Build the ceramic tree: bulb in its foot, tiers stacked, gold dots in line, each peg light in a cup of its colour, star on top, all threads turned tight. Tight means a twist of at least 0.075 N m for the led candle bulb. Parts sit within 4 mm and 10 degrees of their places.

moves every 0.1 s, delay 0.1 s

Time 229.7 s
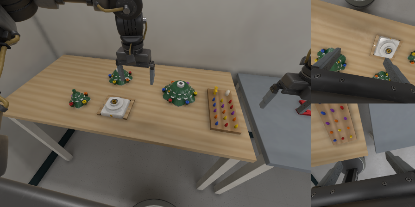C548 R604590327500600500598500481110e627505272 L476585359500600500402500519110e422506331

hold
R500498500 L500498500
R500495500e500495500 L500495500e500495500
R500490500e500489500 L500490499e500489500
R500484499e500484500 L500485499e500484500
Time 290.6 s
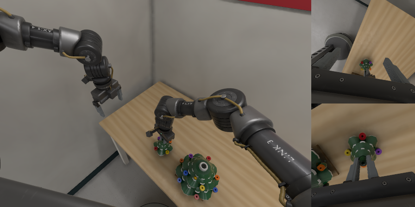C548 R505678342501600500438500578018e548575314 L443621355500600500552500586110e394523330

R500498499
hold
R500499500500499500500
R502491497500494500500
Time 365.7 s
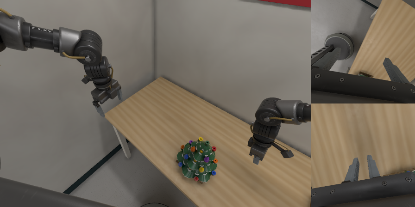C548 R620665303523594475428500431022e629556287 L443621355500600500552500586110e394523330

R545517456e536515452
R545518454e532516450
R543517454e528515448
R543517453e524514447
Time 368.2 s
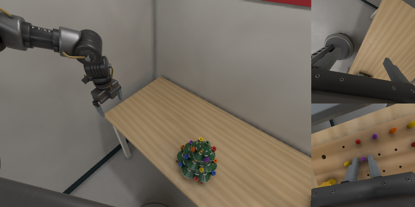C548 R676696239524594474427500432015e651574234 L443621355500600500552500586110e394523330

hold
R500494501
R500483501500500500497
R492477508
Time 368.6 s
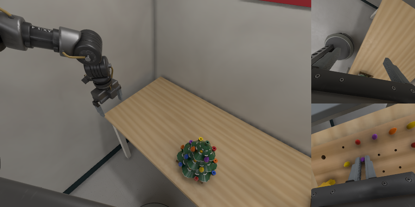C548 R677695239524594475427500431011e652571232 L443621355500600500552500586110e394523330

R478479521
R466483533
R460485542
R458486545
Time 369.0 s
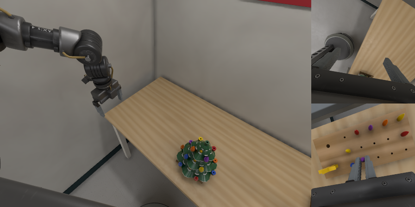C547 R666686250524594475427500431011e652568237 L443621356500600500552500586110e394523331

R457486547
R458486546
R459487545
R458487546
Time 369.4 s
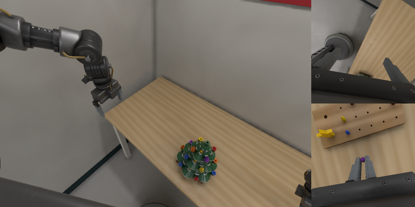C548 R648680270524594475427500431011e647570252 L443621355500600500552500586110e394523330

R458488547
R458488548500501500500e476498550
R458488548500502500500e471490554
R458488547500503500500e466488555
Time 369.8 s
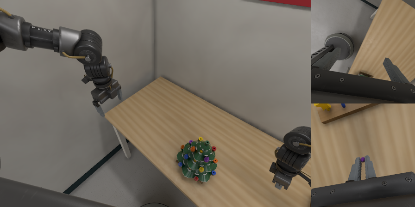C548 R630675290524594475427500432011e637569274 L443621355500600500552500586110e394523330

R458488546500503500500e465491548
R457489546500504501500e461491546
R457489546500504500500e457491543
R457489545500504500500e453489541
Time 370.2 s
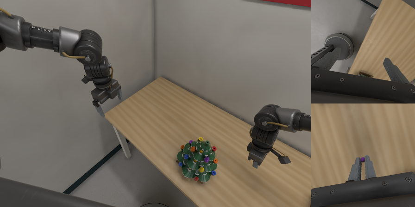C548 R611669310522594473423500436011e620565294 L443621355500600500552500586110e394523330

R455489544500504500500e451491536
R454489543500505500500e449495532
R451490541500505500500e444495529
R450490538501505500500e443497526
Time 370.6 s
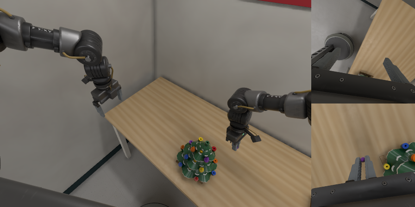C548 R592665329520594471419500442011e597562309 L443621355500600500552500586110e394523330

R448490535501504500500
R444491527500504500500
R441491519500504500500e441500512
R440492506500504500500e452496507
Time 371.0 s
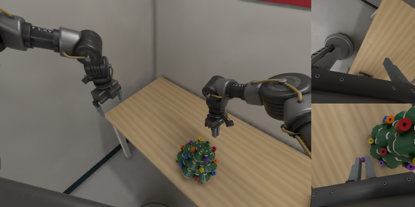C548 R568661343518594470415500447011e572563316 L443621355500600500552500586110e394523330

R441493491501504500500e469491505
R451496480500504500500e484493502
R466499477e495496500
R480501482500501501500e501499501
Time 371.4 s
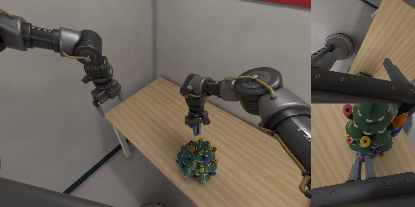C548 R545658338517594469412500452011e563560317 L443621355500600500552500586110e395523330

hold
R499500499
hold
hold
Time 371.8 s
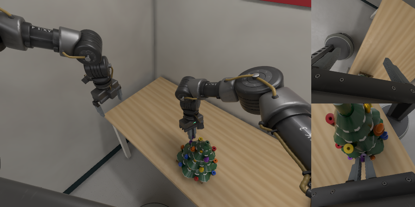C548 R541659335516594470412500453011e563559317 L443621355500600500552500586110e394523330

R501505498
R502510497
R502511498
R501510499
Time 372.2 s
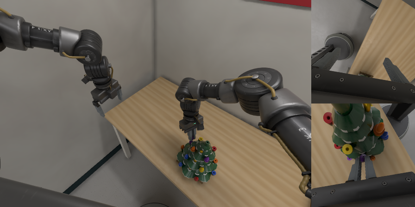C548 R542661335516594470412500453011e563562317 L443621355500600500552500586110e394523330

R500511500
R499511500501500500500
R499507500
hold
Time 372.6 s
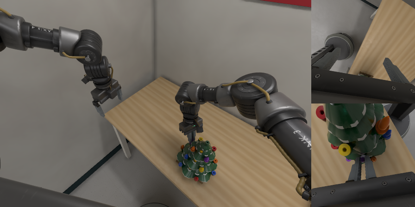C548 R542666334516594470412500453011e562565317 L443621355500600500552500586110e394523330

hold
R500500500500500500511
hold
hold
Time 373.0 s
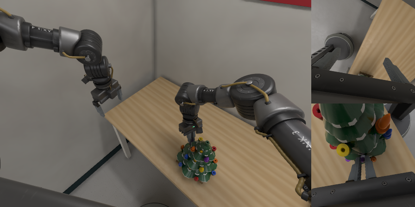C548 R542666335516594470412500453022e562565317 L443621355500600500552500586110e394523330

hold
R500498501
R497490507
R496482513
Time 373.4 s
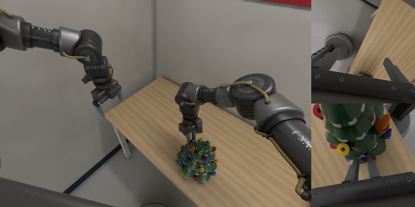C548 R541664336516594470412500453022e561564317 L443621355500600500552500586110e394523330

R510479517
R529479518
R548480512500501500500
R560482503
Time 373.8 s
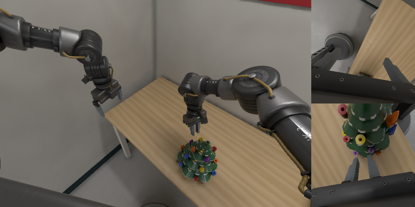C548 R553655343516594470412500453022e567557317 L443621355500600500552500586110e395523330

R563487489500501500500
R562491477
R556496468500501500500
R553499462
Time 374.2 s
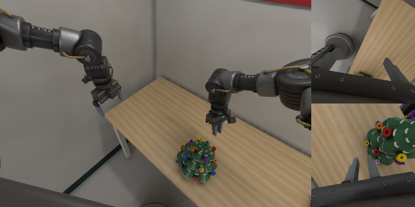C548 R578651334516594470411500454022e592551312 L443621355500600500552500586110e394523330

R550502458499501500500
R550505456499501500500e554494471
R548507455500501500500e549495468
R548508454500501500500
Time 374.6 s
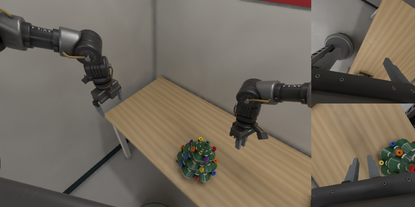C548 R600654316515594470410500455022e616549299 L443621355500600500552500586110e394523330

R547510454500501500500
R546511454
R545511455500501500500e539508456
R547512454e537511452
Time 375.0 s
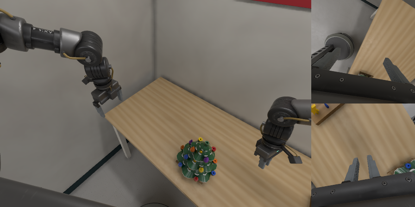C548 R620659296515594470410500457022e634551281 L443621355500600500552500586110e394524330

R547513455499501500500e533515448
R548514456e528513449
R548515457500501499500e524515448
R548516458e519514451
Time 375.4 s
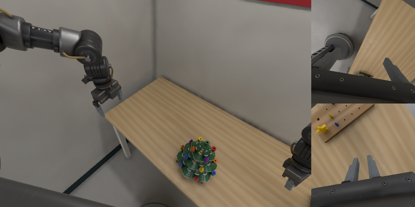C548 R641664277514594469409500458022e647556259 L443620355500600500552500586110e394523330

R549517459500501500500e514512454
R550518461e510513459
R550520462e507513465
R550522465
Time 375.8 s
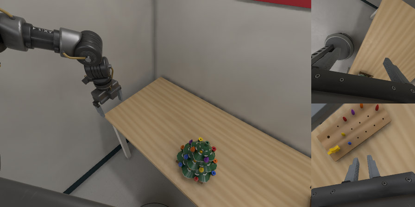C548 R663673260514594469409500459022e652562241 L443621355500600500552500586110e394524331

R548524469
R545526473e498518494
R534527481
R520525489
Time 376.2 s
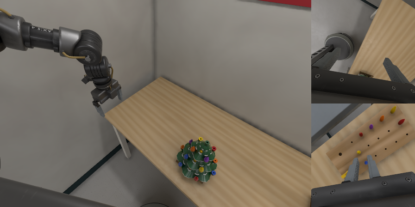C548 R681683248514594469409499459022e651569238 L443621355500600500552500586110e394523330

R509515496
R502505500
hold
hold
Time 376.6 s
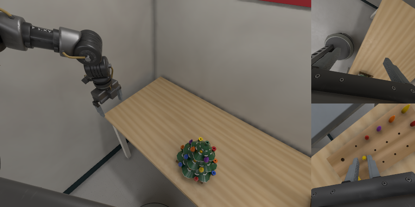C548 R684687247514594469409500459022e650573240 L443621355500600500552500586110e394523330

hold
hold
R500514501
R500526501
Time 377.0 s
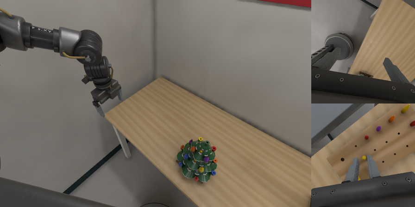C548 R684690247514594469409500459022e650575241 L443621355500600500552500586110e394523331

R499523501
R500513500500500499487
R500505500
hold
